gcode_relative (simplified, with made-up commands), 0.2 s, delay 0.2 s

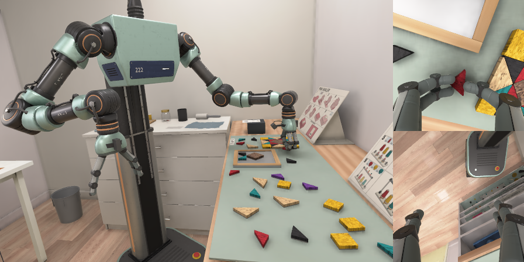R 285 -317 112, 0 0 -100, 0 100 0, 126, tips 0 -75 146, 12 74 147, -12 74 147. L 534 411 28, 0 0 -100, -70 72 0, 14, tips 0 17 130, 12 -14 131, -12 -15 131. Base. Camera 888 -605 390, -66 72 -24, 75 66 -8

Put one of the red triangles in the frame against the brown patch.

T2 G91 G1 X-5.0 Y-6.8 Z4.1 A0.2 B0.0 C8.2 S0.0
